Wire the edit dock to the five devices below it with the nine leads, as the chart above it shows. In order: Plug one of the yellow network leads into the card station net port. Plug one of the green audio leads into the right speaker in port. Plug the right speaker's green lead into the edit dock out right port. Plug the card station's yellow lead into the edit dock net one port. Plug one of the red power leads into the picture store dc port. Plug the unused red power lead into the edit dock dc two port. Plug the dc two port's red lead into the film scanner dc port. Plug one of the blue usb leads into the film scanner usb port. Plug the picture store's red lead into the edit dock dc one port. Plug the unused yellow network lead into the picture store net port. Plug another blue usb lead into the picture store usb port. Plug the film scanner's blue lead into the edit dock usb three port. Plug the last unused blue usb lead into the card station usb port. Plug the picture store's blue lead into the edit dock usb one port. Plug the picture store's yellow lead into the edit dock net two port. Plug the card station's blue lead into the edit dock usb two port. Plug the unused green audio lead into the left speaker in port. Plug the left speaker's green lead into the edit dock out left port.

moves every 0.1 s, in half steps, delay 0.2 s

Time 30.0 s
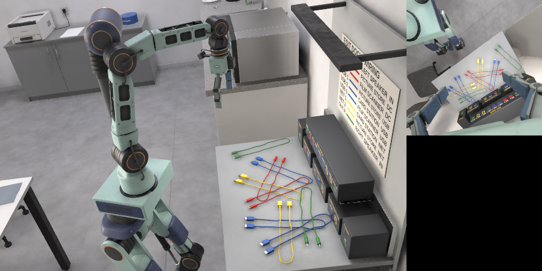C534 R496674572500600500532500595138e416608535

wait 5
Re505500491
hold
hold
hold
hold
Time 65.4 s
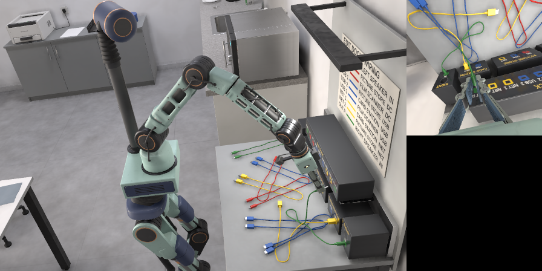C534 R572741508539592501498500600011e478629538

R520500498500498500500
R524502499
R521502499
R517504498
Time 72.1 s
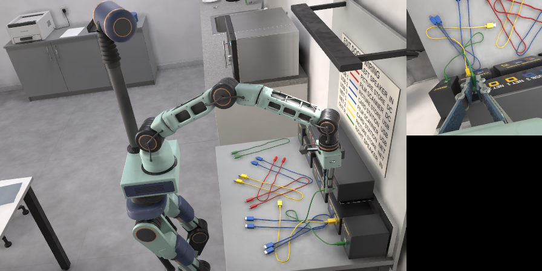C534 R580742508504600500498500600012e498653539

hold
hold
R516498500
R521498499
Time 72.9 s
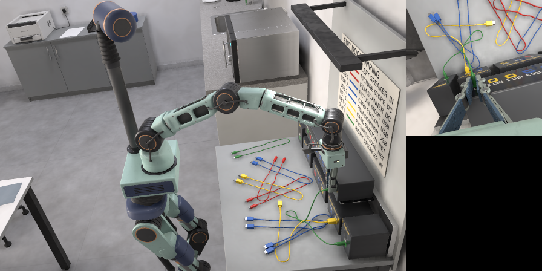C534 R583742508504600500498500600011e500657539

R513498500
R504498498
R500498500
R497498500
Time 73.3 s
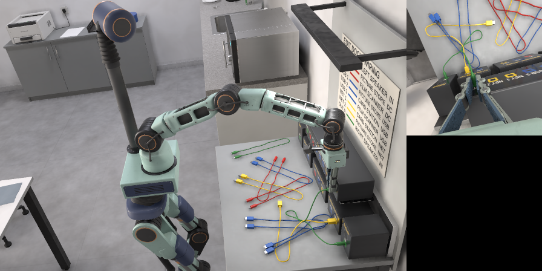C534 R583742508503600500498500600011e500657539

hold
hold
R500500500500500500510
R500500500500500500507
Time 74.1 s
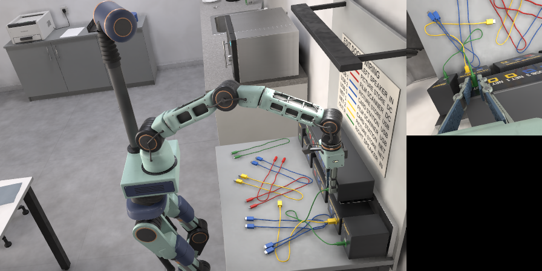C534 R582742508505600500498500600019e499654539

hold
hold
hold
R500498500
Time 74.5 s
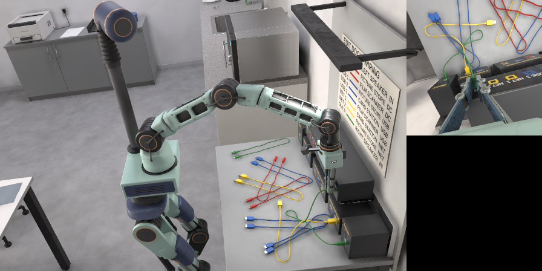C534 R582743508506600500498500600012e498653540

R504498501
R510498501
R516498500
R520500501
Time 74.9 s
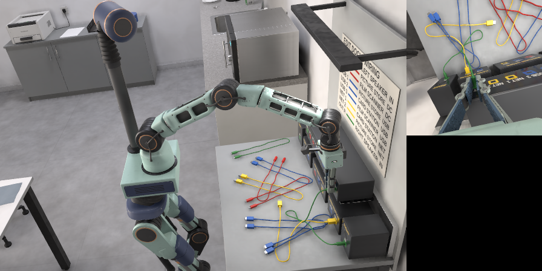C534 R582742508505600500498500600012e498653539

R521500499
R520500501
R513500500
R504500501
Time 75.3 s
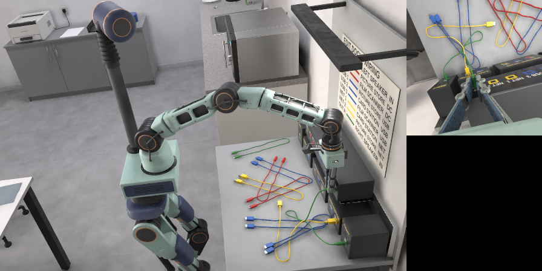C534 R582742508503600500498500600012e500656539

R500500500
R497500500
R497498500
hold
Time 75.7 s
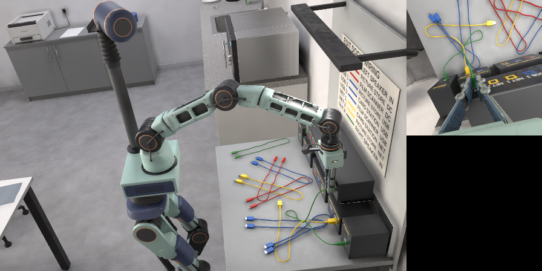C534 R582742508505600500498500600012e498653539

hold
R500500500500500500510
hold
hold
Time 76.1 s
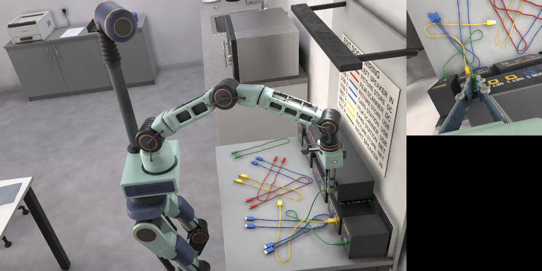C534 R582743508506600500498500600012e498653540

hold
hold
hold
R489478501
R473456501
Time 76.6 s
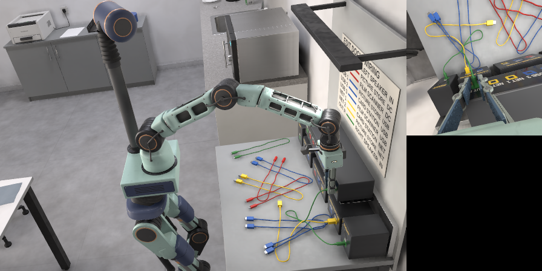C534 R582743508506600500498500600022e498653539

R448448501500496500500e459434518
R428462505501488498509
R432490519501468493500
R443518531502448488500
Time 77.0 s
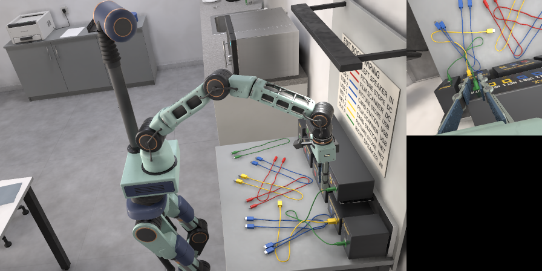C534 R573734508506600500495500600022e493644542

R451536537505438488500
R455544538507436488500
R455554538507436488500
R457560539509436489500
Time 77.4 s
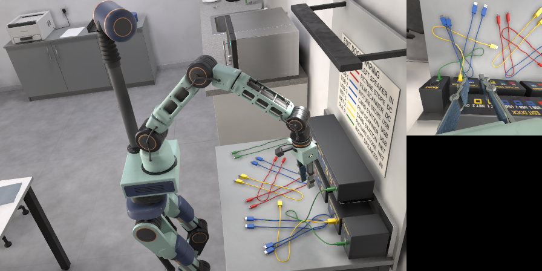C534 R561739515514599506457500590031e480630542

R455568541512434489500
R456570537513436490500
R455574538514436493500
R458570538514438493500
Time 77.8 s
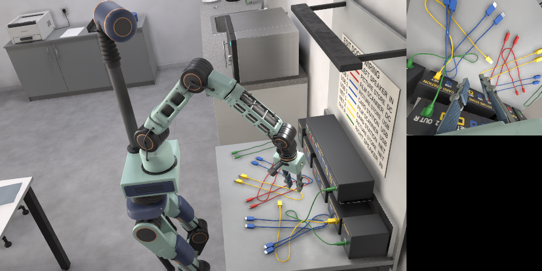C534 R551753524516597521420500559031e476629533

R461564535512444495500
R468550526511456496500
R482528516506476499500
hold
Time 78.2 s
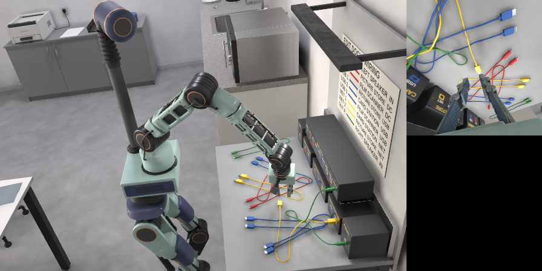C534 R543766531508594534403500524031e478637521

R500500500500498500500
hold
hold
R497520503
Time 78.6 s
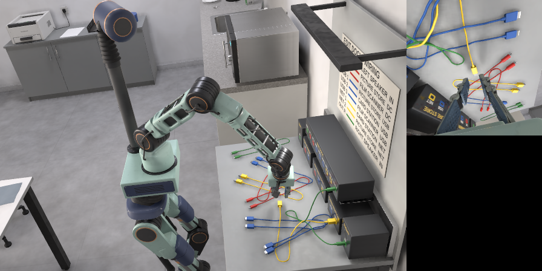C534 R541770533505593537401500513031e479640518

R495542506
R495550506
R497546503
R499540502
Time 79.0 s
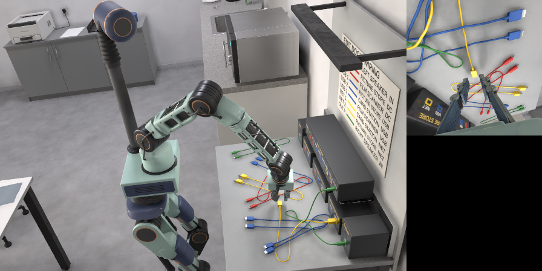C534 R540776534504593537401500512031e481643517

R500536500
R500522500
hold
R500506500500502500490
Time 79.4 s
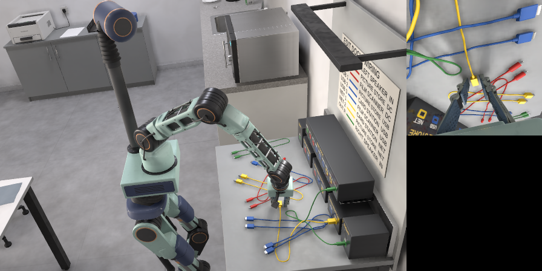C534 R540784534505593537401500512031e484649514

R500506500500500500490
R500506500500500500490e506502508
R500506500499500502474e505500509
Re503502503
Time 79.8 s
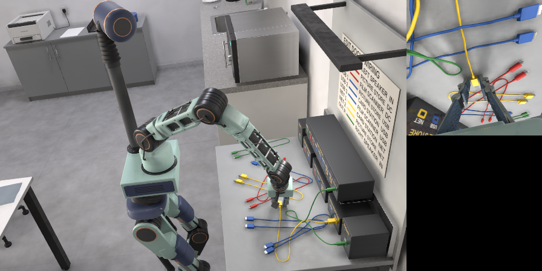C534 R540784534505593537401500512022e484649514

hold
hold
hold
hold
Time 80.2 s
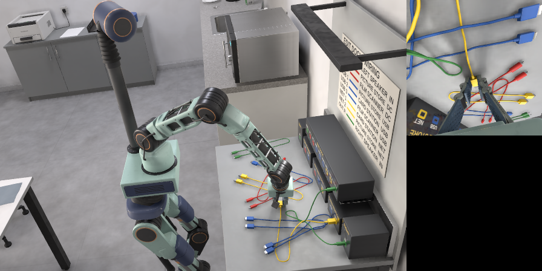C534 R540784534505593537401500512017e485649515

hold
R497476500
R500448500500502500500
R507426501500512500500
R516424500502526501500
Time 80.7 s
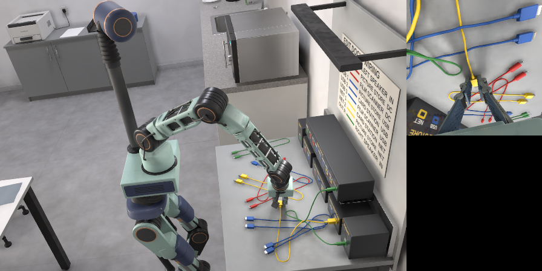C534 R540782534504593537401500513017e484647515

R527430499502544501500
R535442498502558501500
R540448499500564500500
R541448498501564498500
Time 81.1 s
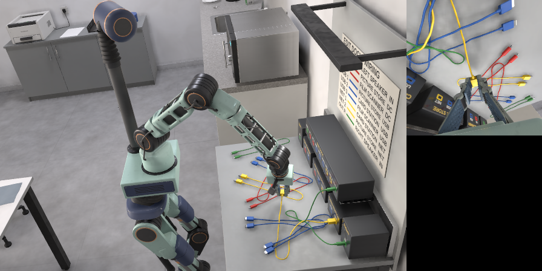C534 R544766534512593535405500532017e477636520

R540446499501564498500
R539446496500566500500
R540448499500564500500
R540448499500564500500
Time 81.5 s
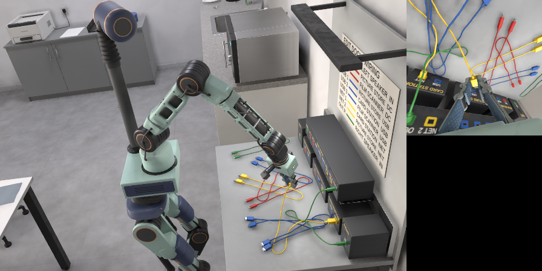C534 R552755533528592526432500573017e473628530

R542446496500566500500
R544452497498562499500
R550478500498544499500
R550504500498524499500
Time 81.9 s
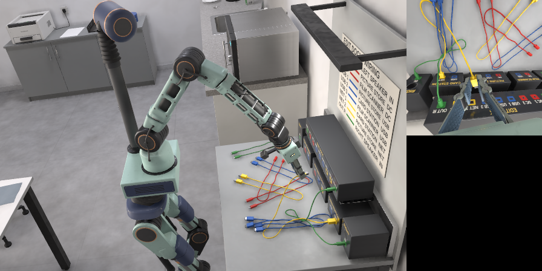C534 R561743533537592510475499597017e470622544

R533510498500512500500
hold
hold
hold
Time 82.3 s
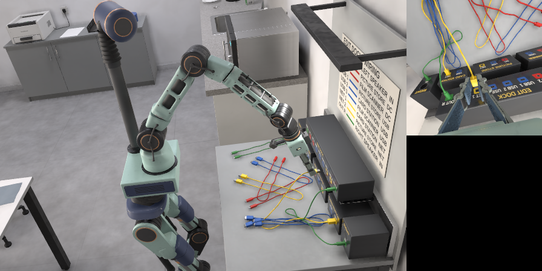C534 R570741533539592501497500600017e475625553

R510506501e510508506
R520508498
R524508499
R521506499500498500500
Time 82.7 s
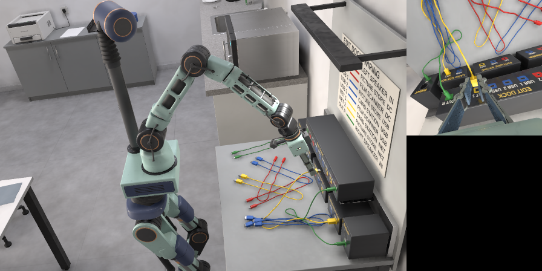C534 R571741533539592501498500600017e476625553

R517506501
R514506499
R518504500
R523502501
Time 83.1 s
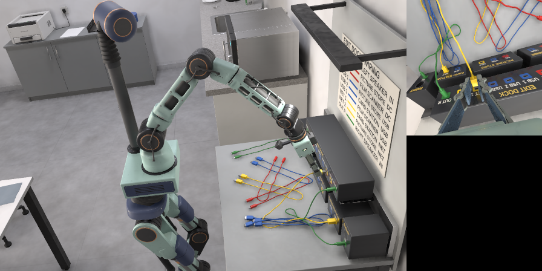C534 R576743533539592501497500600017e480628553

hold
R520502501
hold
hold
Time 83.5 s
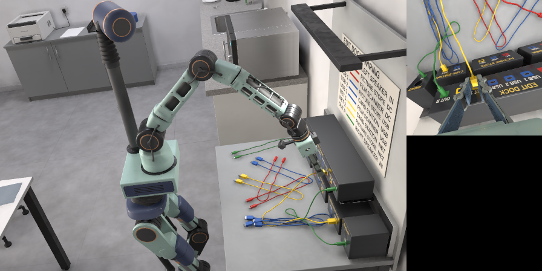C534 R578743532539592501497500600017e482630553

R513504500
R520504501
R524504502
R526504501
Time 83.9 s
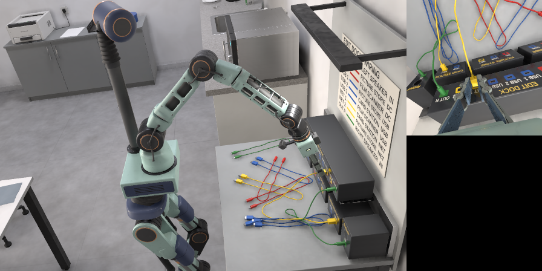C534 R579743532538592501497500600017e482630553

hold
hold
R513504500
R504504501
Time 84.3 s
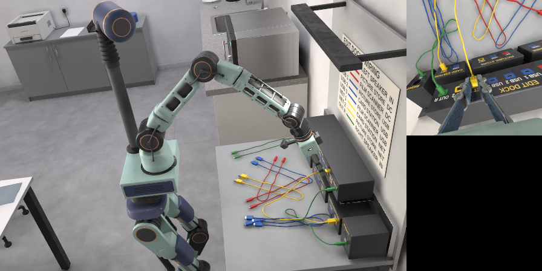C534 R580743532538593501497500600017e483631553

R500504500
R497502500
hold
hold
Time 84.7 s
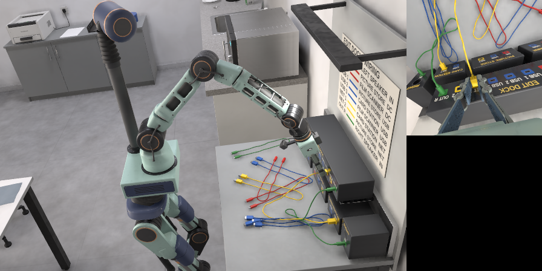C534 R580743532539592501497500600017e482630553

R500502500499500502510
hold
hold
hold
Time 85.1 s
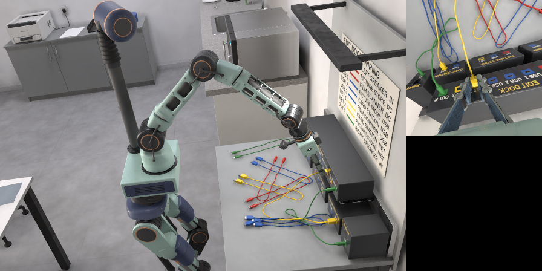C534 R580743532539592501497500600018e482630553

hold
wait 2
R488478498
R473456498
R446448499500506500500
